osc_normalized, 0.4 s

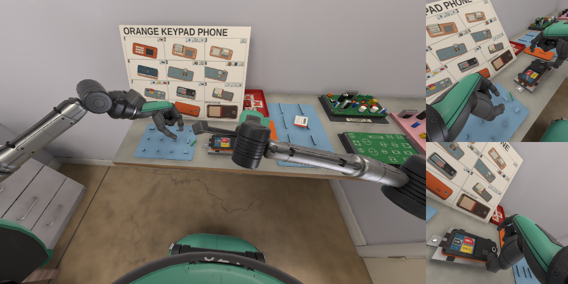R 443 -58 60, 27 -5 -96, 94 -22 28, 40, tips 16 11 116, 15 88 124, 6 43 74, -10 40 67, -22 39 60. L 437 149 62, -15 -36 -92, -93 38 0, 10, tips 15 -29 124, 15 -64 125, 6 -44 74, -10 -40 66, -21 -39 60. Base. Head 5 46. Camera 134 7 429, 59 6 -80, 8 -100 -1

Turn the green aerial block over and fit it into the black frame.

[0.124, -0.227, 0.008, 0.029, 0.015, -0.439, 0.42, 0.002, 0.029, -0.006, 0.007, -0.043, -0.020, 0.000, 0.000, -0.006, 0.000, 0.006, -0.012, -0.002, 0.000, -0.006, 0.054, -0.093, -0.134, -0.279, 0.110, -0.103, 0.78, 0.000, 0.000, 0.000, 0.000, 0.000, 0.000, 0.000, 0.000, 0.000, 0.000, 0.000, 0.000, 0.000, 0.000, 0.000, 0.000, 0.000, 0.000, 0.000, 0.000]
